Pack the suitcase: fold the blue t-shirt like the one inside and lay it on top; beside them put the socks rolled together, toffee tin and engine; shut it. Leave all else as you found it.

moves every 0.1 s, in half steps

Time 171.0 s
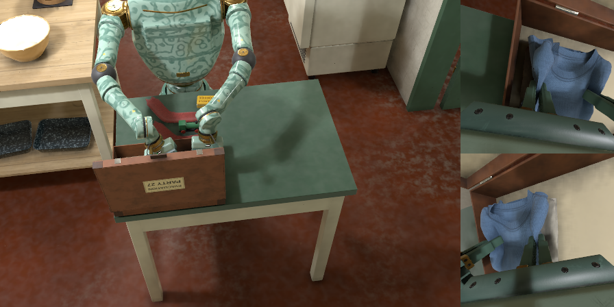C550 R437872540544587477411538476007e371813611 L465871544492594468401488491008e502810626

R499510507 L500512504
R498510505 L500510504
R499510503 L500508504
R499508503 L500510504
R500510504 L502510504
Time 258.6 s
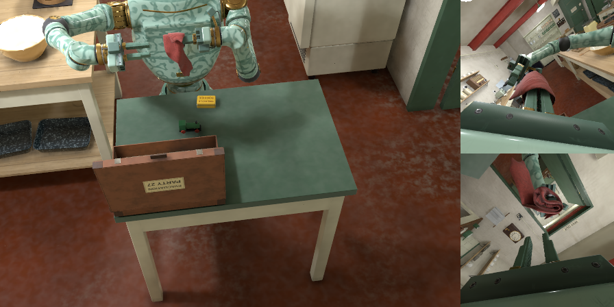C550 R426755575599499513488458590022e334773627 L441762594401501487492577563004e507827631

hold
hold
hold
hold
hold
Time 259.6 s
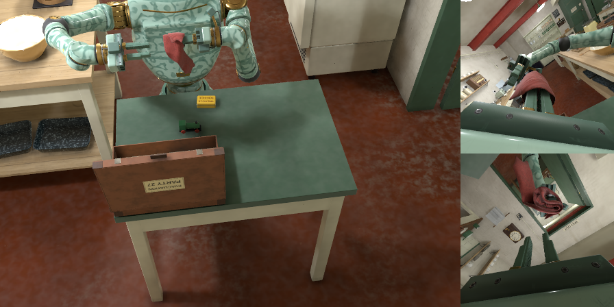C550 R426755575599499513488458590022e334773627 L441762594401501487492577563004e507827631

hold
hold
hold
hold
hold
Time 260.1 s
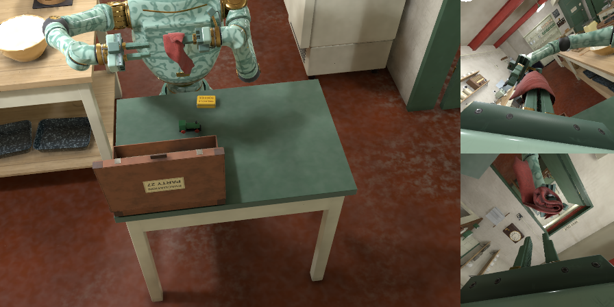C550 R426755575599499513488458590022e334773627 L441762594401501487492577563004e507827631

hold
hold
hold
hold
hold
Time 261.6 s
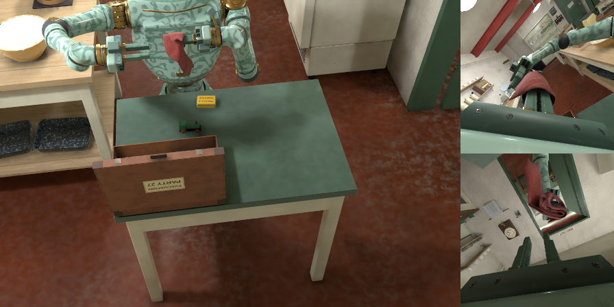C550 R425757575599500512488477597025e333774627 L441762594401501487494585553004e506827631

R496510505463500495500 L499498503471500498500
R497510506463500495500 L500500500469502497500e481504499
R497512506463498495500 L500500500468500495500
R494514506463498495503 L499498503466500496500
R494512506463500495500 L499498503464500497500
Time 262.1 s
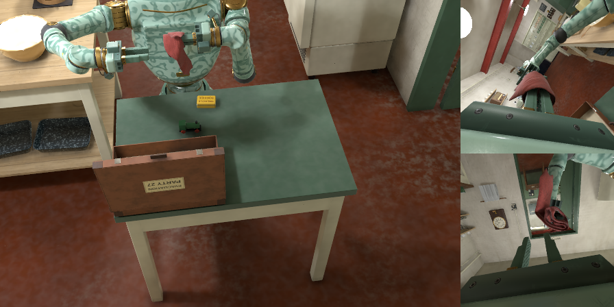C550 R424761576599500513487512598028e331779627 L441762594401500487497597525004e503828631

R496514505463500495500 L501498502463500495500
R495514507463500495500 L501498502460500494500
R494516506463500495504e490510503 L499500503459500495500
R494514506463500495500 L498500501459500495500
R495516507463498495500 L501498502458500494500e480500497
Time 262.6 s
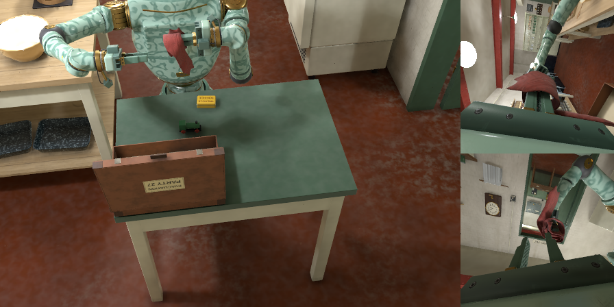C550 R423765577599500513489546588032e328782627 L441762594401500487502599488004e499828630

R495518507461500496500 L501498502458500494500
R494516506460500494503 L498498501456500495500
R495516507460500494500 L499498503456502495500
R495518507463498495500 L501500502456500495500
R495518507463498495500 L501500502454500495500
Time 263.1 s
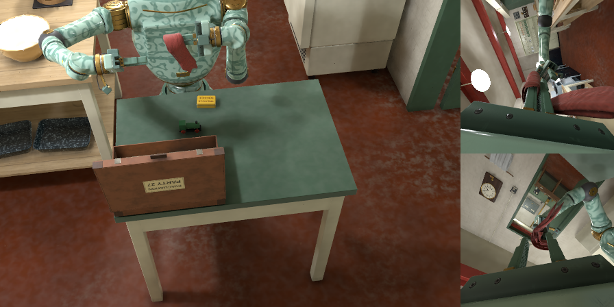C550 R421770579599500513491575566035e326788628 L441762594401500487507586449004e495828630

R495518507460500494504 L498498501456500495500
R495518507460500494500 L498498501456500495500e479498500
R496520509461500496500 L499498503456500495500
R497518506461500496500 L501500502456500495500
R497518506462500493504 L501500502458500494500
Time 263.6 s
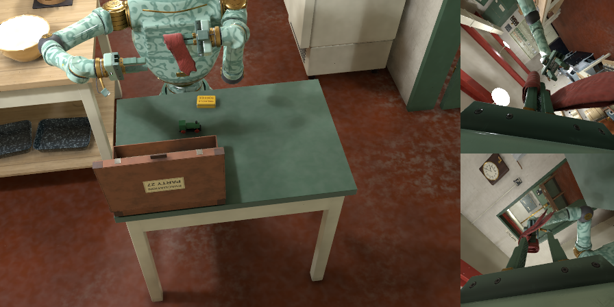C550 R420775580599501512495594534043e324793629 L441762594401500487511558419004e491828630

R498520508462500493500 L501498502458500494500
R498518508461498496500 L499498503459500495500e481498499
R498518508461498496500e496510502 L499498503460502494500
R498518508462500493504 L500500500460500494500
R498518508462500493500 L501498502463500495500
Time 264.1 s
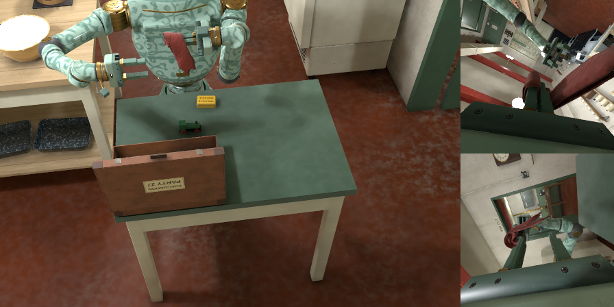C550 R419781582599500513500600498047e322798630 L441762594401501487513524404004e487827630

R499520507461500496500 L499498503466500496500
R501518506461500496500 L499498503468500495500
R499518507460500494504 L501500502469500497500
R500516509462500493500 L501498502471500498500e484498500
R499516507463500495500 L500498500473500497500
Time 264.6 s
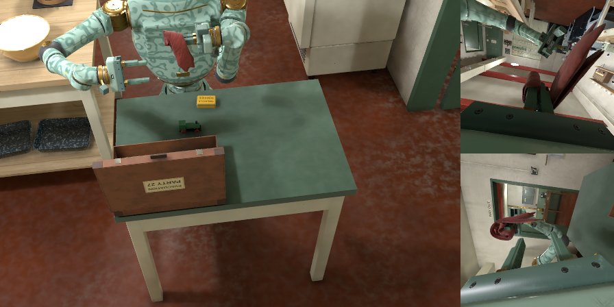C550 R419786584599500512505593463051e321803630 L441762594401500487513495401004e484827630

R499516507461500496500 L498498501476500497500
R499516507461498496503 L499498503478500498500
R501518506463498495500 L501500502487500498500
R501516506462500493500 L501500502
R502514508463500495500e496510505
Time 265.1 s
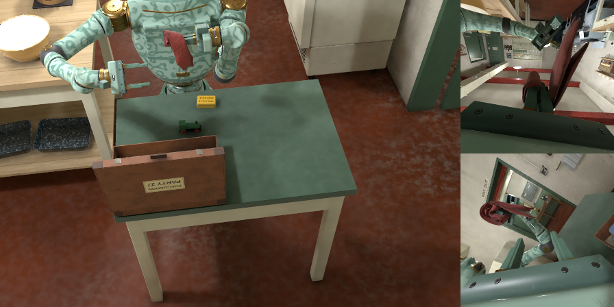C550 R419790585599500513508573432054e320808631 L441762594401500487513483402004e483827630

R500514509463500495503e496508505
R501512506463500495500
R500512504463500495500
R501512506463500495500
R501512506465498494503
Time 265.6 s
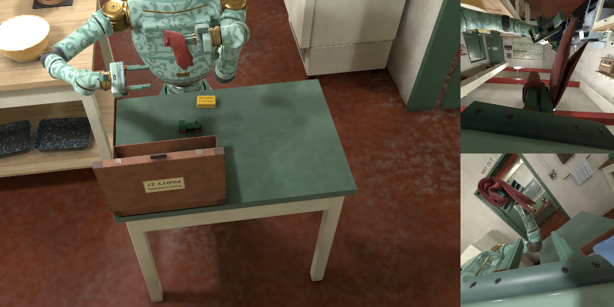C550 R419794586599500512511548413057e319811632 L441762594401501487513483402004e483827630

R501512506465498494500
R502510504463500495500
R500508504463500495500
R501508506469500497500
R500504504480500497500
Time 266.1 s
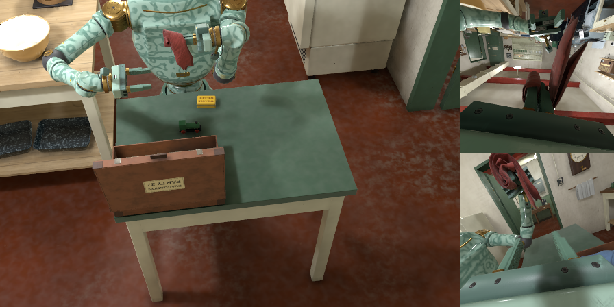C550 R420797587599500513513517402060e320815633 L441762594401500487513483402004e483827630

R501500502
hold
hold
hold
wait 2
R503490501498500501500
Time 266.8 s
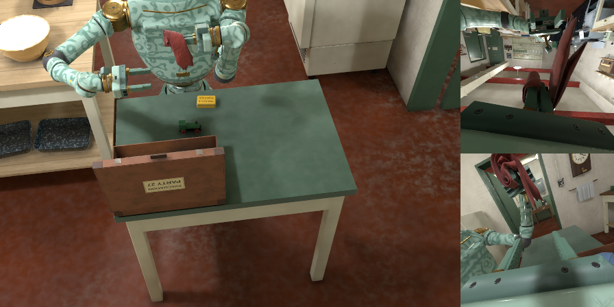C550 R420797587599500513513514402060e320815633 L441762594401500487513483402004e483827630

R508480498496500500503
R512474498495500498500
R517470498493500499504
R519464497490500499500
R519462497490500499500
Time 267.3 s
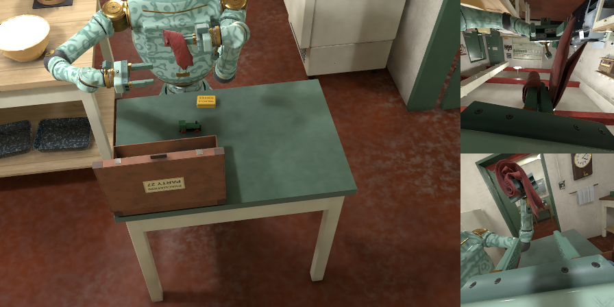C550 R423790586599500513513508401065e323812629 L441762594401500487513483402004e483827630

R521464497492500498500e515480485
R523466496495500498500
R524468498495502498500
R524472498496502500500
R521476500496500500500
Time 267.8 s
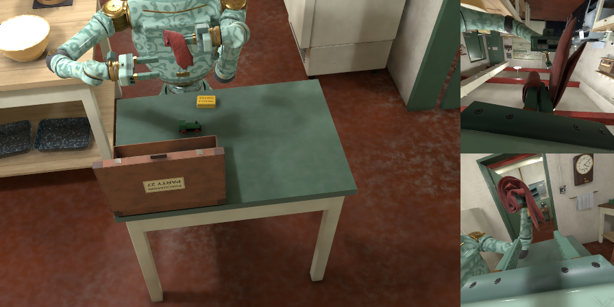C550 R429781585599500513513502401065e327808625 L441762594401500487513483402004e483827630

R516480500
hold
R503496501
hold
hold
R508498502
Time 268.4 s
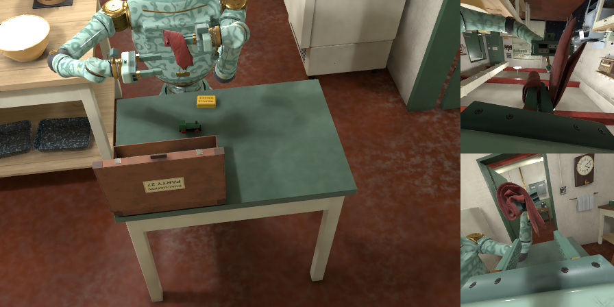C550 R432779585599500513513501401065e329806624 L441762594401500487513483402004e483827630

R517496502
R525496504
R530496504497500499500
R535496506
R537498505500500500497
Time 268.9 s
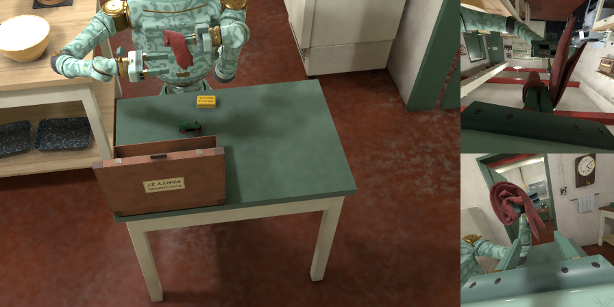C550 R438778585599500513513500401065e333806621 L441762594401500487513483402004e483827630

R540498506500500500500
R541496507500500500496
R541496507
R538498507
R535498506
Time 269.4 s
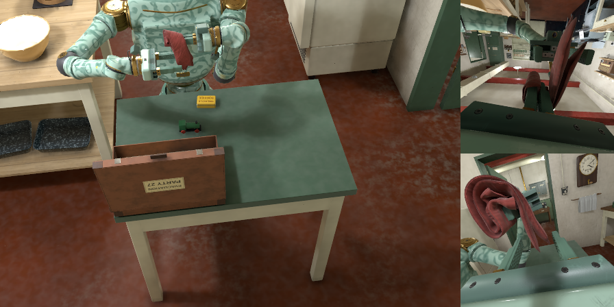C550 R449778587599500513513500401059e340805617 L441762594401500487513483402004e483827630

R531498506499502498496
R526498506
R521498505500500500484
R511498503
R504500503498500501483
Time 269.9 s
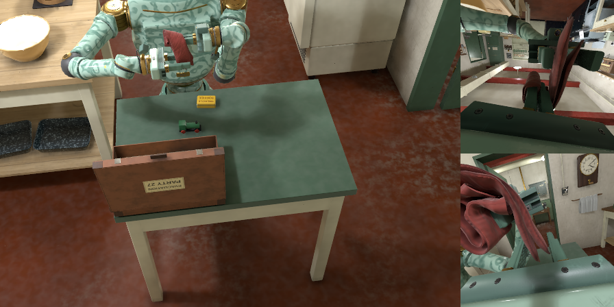C550 R455777588599500513513500401039e344805616 L441762594401500487513483402004e483827630

R498500505
R498498505500500500488
R499498507
R499500507500500500491
hold
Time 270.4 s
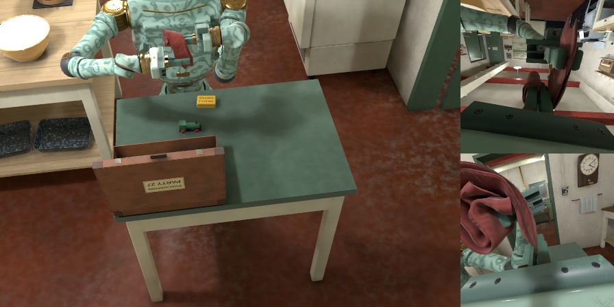C550 R455778589599500513513500401004e344804616 L441762594401500487513483402004e483827630

R500498504
hold
hold
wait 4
R497502511513500502500 L501498502503500501500
R494506519524500503500 L501498502507500501500
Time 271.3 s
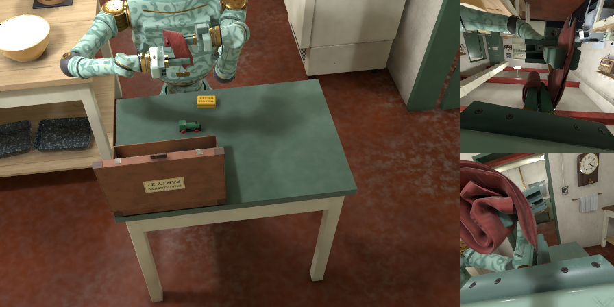C550 R455778590599500513513503401004e343804616 L441762594401500487513484402004e483827630

R492506523529500502500 L499498503510500501500
R493504524530500504500 L498498501510500501500
R494502526531500506500 L498500501510500501500
R493502529532498505500e478484510 L501500502512500500500
R492500532532498505500 L501498502515500503500
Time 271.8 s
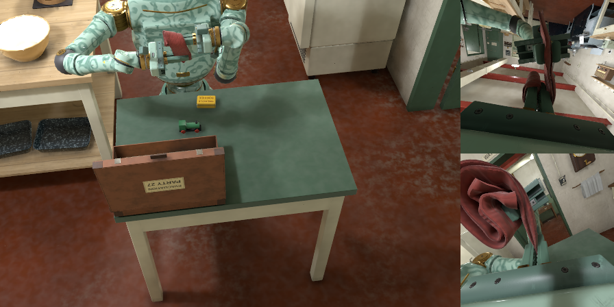C550 R453779596599500513512531406004e338802619 L441762594401501487513494401004e485827630

R492498532532500505500 L501498502520500503500
R491496533534500504500 L499498503530500504500e505500502
R491496534537500505500 L499498503540500506500
R491492534537500505500 L500498500547500506500
R493488533537500505500 L502500499549500505500
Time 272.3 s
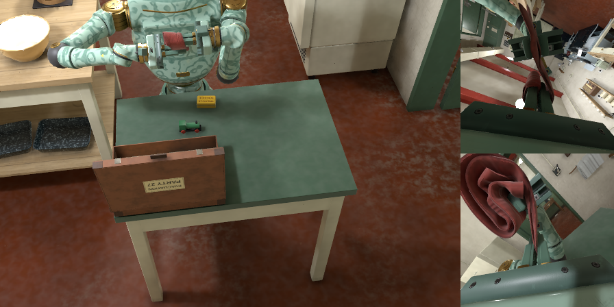C550 R451778605599500513510561421004e332797622 L441762594401500487512525404004e487828630

R493484529537500505500 L503500501549500505500e513500499
R492480527537498505500 L503498501549498505500
R491476525538498507500 L500498500550498507500
R492474523538500507500 L502500499551500506500
R493472520539500504500 L502500499551500506500
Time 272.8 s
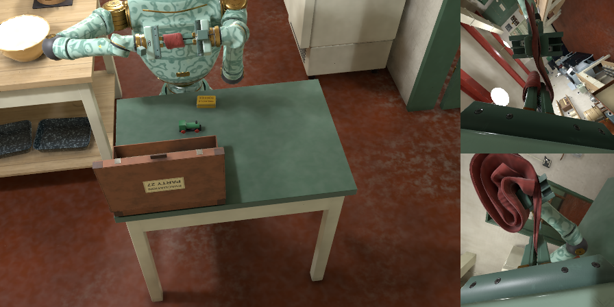C550 R449773610599500513507583444004e329790625 L441762595401500487510563423004e492828630

R494470517539500504500 L502498499551500506500
R493468516538500507500 L502498499551498506500e512500500
R493468513538500507500 L502500499551498506500
R497466511537500505500 L502500499550500507500
R499466507537500505500 L504502498550500507500
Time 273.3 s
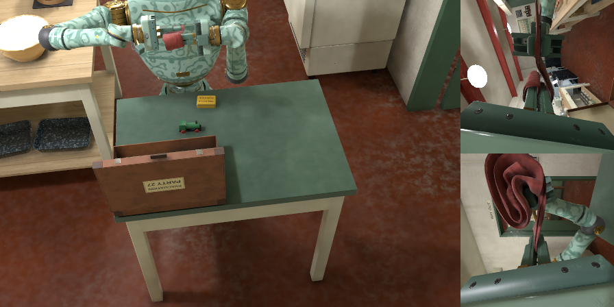C550 R448765614599500512502598481004e327782628 L441762595401500487505593464004e496828630

R500466504537500505500 L504502498551500506500
R499466503537500505500 L502502499549500505500
R499464498536500503500 L502500499549500505500e513498499
R500466496536500503500 L502500499549500505500
R499468494534500504500 L502502499546500505500
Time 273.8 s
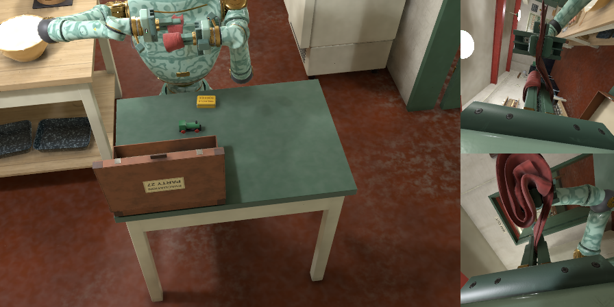C550 R448757613599500513498599516004e328775630 L441762595401500488499600510004e500828630

R500468491532500505500 L502502499544498505500
R501468490532500505500 L502502499544498505500
R500472488531500503500 L502502499543500504500
R501474486531500503500 L502502499541500505500
R501474486530500504500 L502500499540500506500e507500501
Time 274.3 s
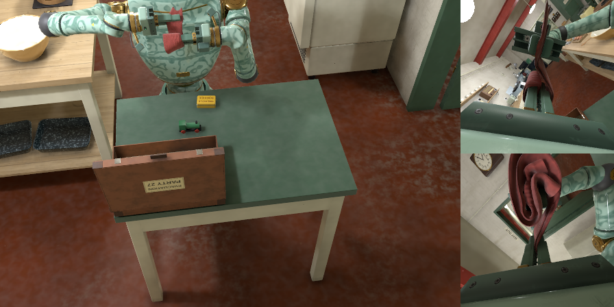C550 R448750609599500513494589545004e331769631 L441762594401500487494587548004e505827631

R501478486527500503500 L502502499537500505500
R501480486524502503500 L500502500533500502500
R500486491514502501500 L500502500522500502500
R499490498504500500500
hold
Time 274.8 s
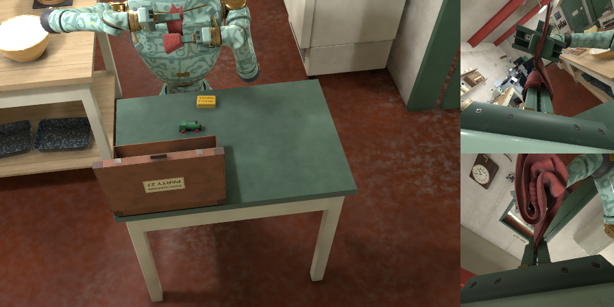C550 R449747606599500513492579560004e333766631 L441761594401500487491573568004e507827631

hold
R499496503
hold
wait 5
R502492495512500500500 L503504501514500501500
R502488487523502504500 L503504501529500502500
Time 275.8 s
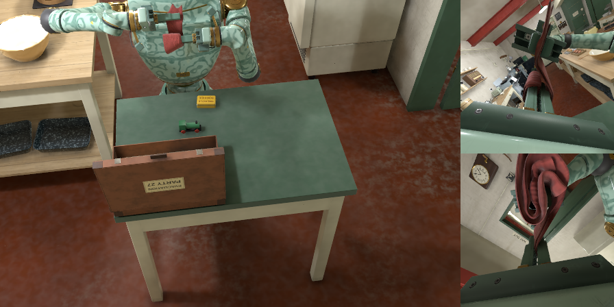C550 R449746606599500513492577563004e333766631 L441761594401500487491570571004e508827631

R504488482527502503500 L503502501536500503500
R503490480530500504500e513484502 L500502500539500504500
R504492477531500503500e514484501 L500502500541500505500
R504494477531502503500 L501502502541500505500
R504496477532502505500 L501502502544500505500
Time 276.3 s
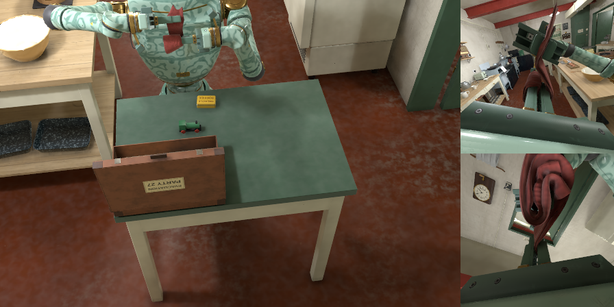C550 R450745600599500513490557582004e337762631 L441762594401500487488540591004e512825631

R504496477534500504500 L501502502544500505500e511498503
R504498475534500504500 L501500502544500505500
R504502475537500505500 L499500503547500506500
R504504475537500505500 L501500502549500505500
R505506477537502505500 L501500502549500505500
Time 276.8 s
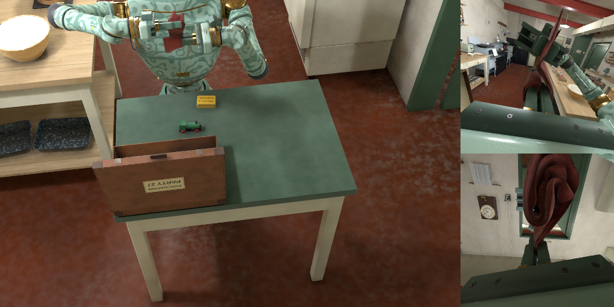C550 R451745593599500513487526596004e342760630 L441762594401501487487497599004e516824632

R505506477537502505500 L501500502550500507500
R504508475537500505500 L499500503550500507500
R505512477537500505500 L499500503550500507500
R504514477539500504500 L501500502550500507500e513494502
R503516480540500506500 L501498502551500506500
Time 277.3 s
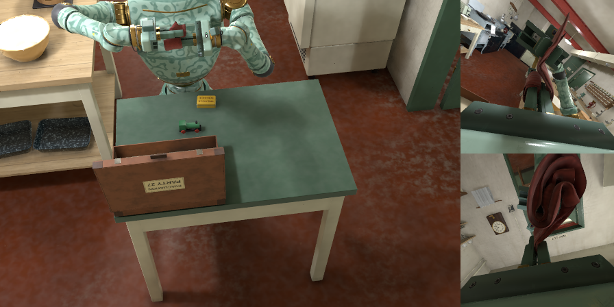C550 R452748587599500513487491599004e346760628 L441762594401500487489452587004e520822633

R504518482540500506500 L498498501551500506500
R505518484537502505500 L499498503550500507500
R504522486537502505500 L501500502550500507500
R503522489539500504500 L501498502551500506500
R501522490539500504500 L501498502551500506500
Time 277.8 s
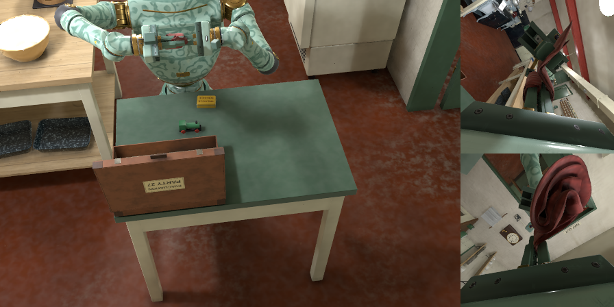C550 R454754582599500513489456589004e349760626 L441762594401500488493417555004e525819634

R501522493537500505500 L501500502549498505500
R501524497538500507500 L499500503549498505500
R502524499537500505500e505494502 L499498503547500506500e508494502
R500522500537500505500 L501498502547500506500
R501520502535500506500 L500500500547500506500
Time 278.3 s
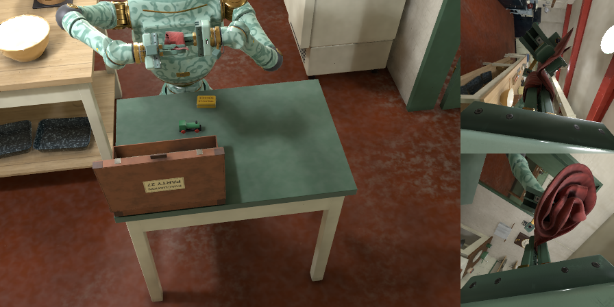C550 R454760581599500513491427568004e350760626 L441762594401501487498401513004e529816635

R500520504534500504500 L501498502545500507500
R499518507531500503500 L499498503542500506500
R498518505532500505500 L499498503542500506500
R499516507532500505500 L500500500541500505500
R500516509530500504500 L501500502540500506500
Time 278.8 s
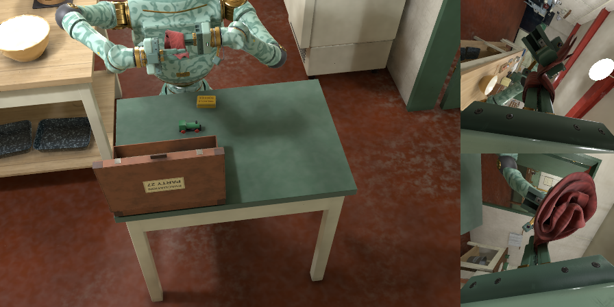C550 R454765582599500513494410542004e349760627 L441762594401500488503404472004e532813637

R500516509527500503500 L501498502539500504500
R500512509525500504500 L501498502534500504500
R499506507517500502500 L498500501520500503500
hold
L501498502
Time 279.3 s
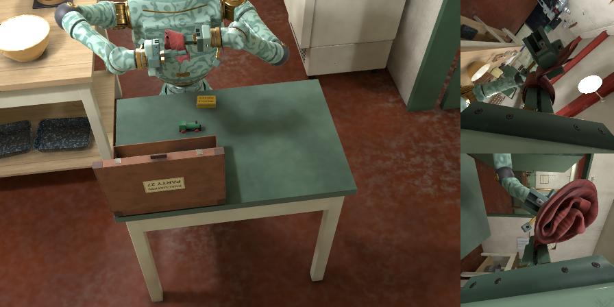C550 R454768583599500513496403526004e349759627 L441762594401500488506413451004e534811638

L501498502
R501498502497500499500
R501494497486500499500
R500488491474500498500
R500484488467500498500
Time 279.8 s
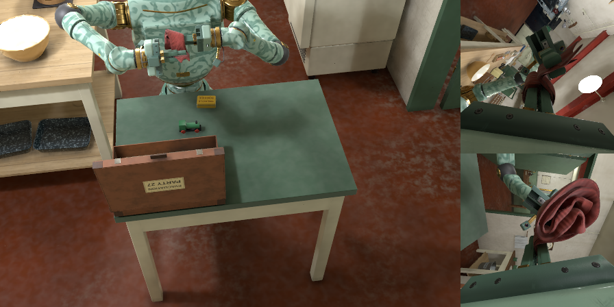C550 R454767582599500513496407535004e349760627 L441762594401500488506413451004e534811638

R501482490464500497500
R501482493463500495500
R501480493465500494500
R499476494465500494500
R500476496463498495500
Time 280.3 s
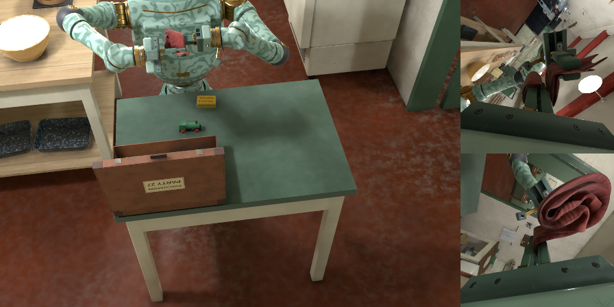C550 R454762580599500512492424564004e350761625 L441762594401500488506413451004e534811638

R499476498463498495500
R500474500463500495500
R498472501460500494500
R498472505460500494500e502492504
R499472507463500495500
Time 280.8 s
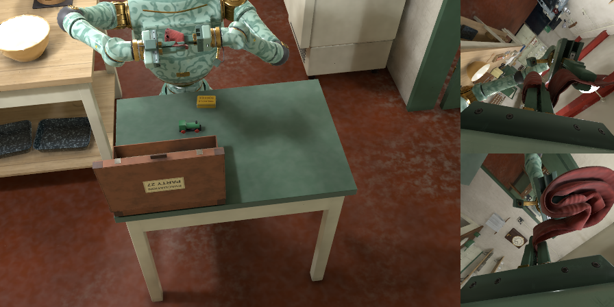C550 R454755579599500513489451587004e351761625 L441762594401500488506413451004e534811638

R499470510463500495500
R498472513460500494500
R496472514460500494500
R498472517463500495500
R497472520461500496500
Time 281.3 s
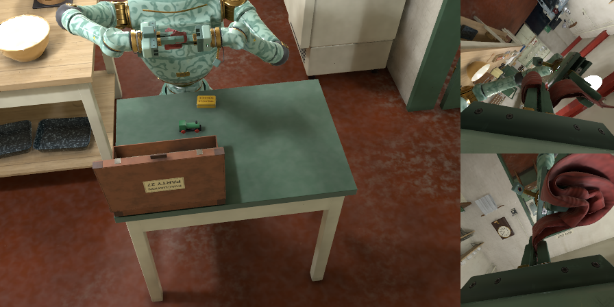C550 R453748582599500513488485598004e350759627 L441762594401500488506413451004e534811638

R497474524460500494500
R496476525460498494500
R495478528463498495500
R496480530463500495500
R495484532463500495500
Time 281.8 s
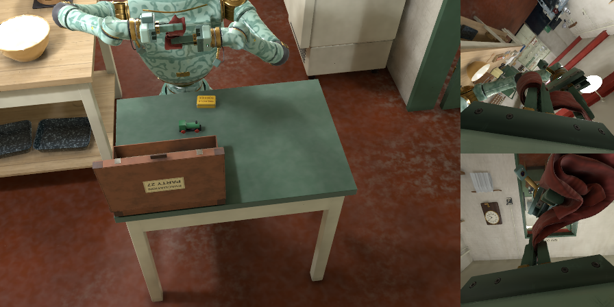C550 R452742589599500513487521597004e346759629 L441762594401500488506413451004e534811638

R493484533463500495500
R494488535463498495500
R495492537463498495500
R495494537463500495500
R495496537463500495500 L499498503502500499500
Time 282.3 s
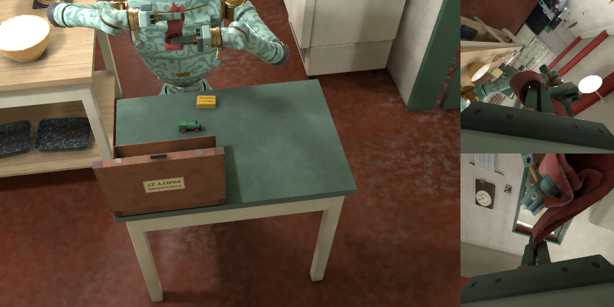C550 R451739598599500513489553584004e340760631 L441762594401500488506413451004e534811638

R495498537463498495500 L499498503504500500500
R494502535466498496500e481502511 L500500500510500501500
R494506535466500496500 L500500500513500502500
R494506535468500495500 L501498502513498502500
R496502523480500497500 L499498503509500500500
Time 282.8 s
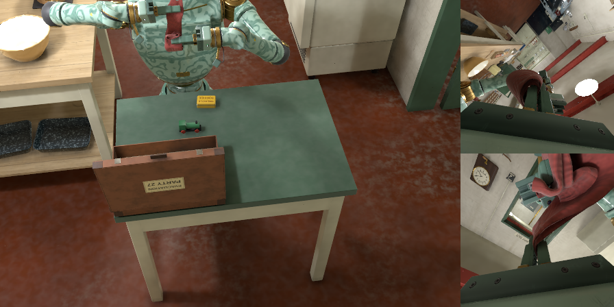C550 R450740607599500513492578562004e335761633 L441762594401500487507417444004e535810638

L499500503504500500500
hold
R501500502
hold
R498504513488500500500 L500498500504500500500
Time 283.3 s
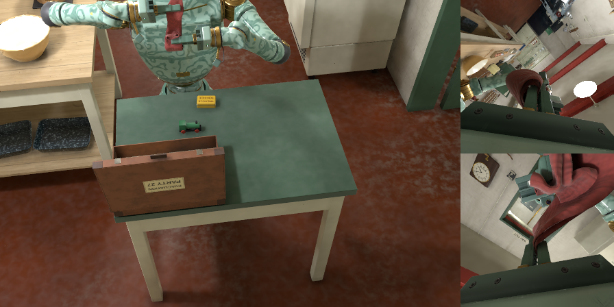C550 R449740608599500513492579560004e334761634 L441762594401500487507418442004e535810638

R497510527475500496500 L500498500510500501500
R494514535468498495500 L499498503514500501500
R492518536466498496500 L499498503515500503500
R494522535465500494500 L501500502515500503500
R496526534463500495500 L501500502515500503500
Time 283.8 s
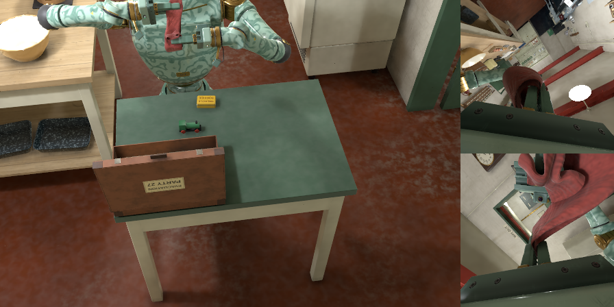C550 R448744616599500513496593536004e330765634 L441762594401500487508426433004e536809639

R495530532463498495500 L500498500514500501500
R494534531463498495500 L500498500514500501500
R495538528463500495500 L499500503517500502500
R496540525463500495500 L499500503517500502500
R498544522463498495500 L501498502517500502500
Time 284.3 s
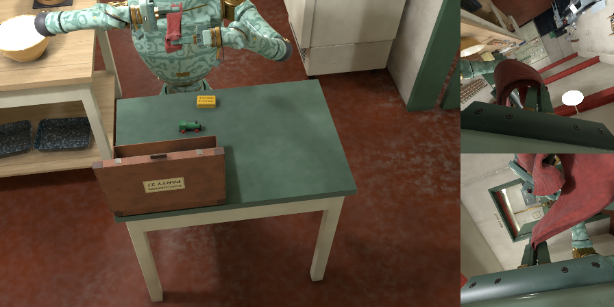C550 R447754624599500513500600502004e325773634 L441762594401500487509437423004e537808639

R498546517461498496500 L500498500517500502500
R498548513461500496500 L500500500517500502500
R497548511461500496500 L499500503515500503500
R498550505463500495500 L499498503515500503500
R499550503463498495500 L500498500517500502500
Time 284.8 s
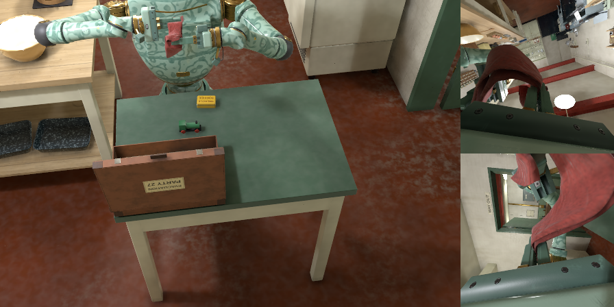C550 R446767627599500513504594467004e323782632 L441762594401500488511450414004e538807640

R500548496460498494500 L502498499517500502500
R501548493460500494500 L501500502517500502500
R500548488461500496500 L499500503517500502500
R500546484463500495500 L499500503514500501500
R502546478463500495500 L501498502514500501500
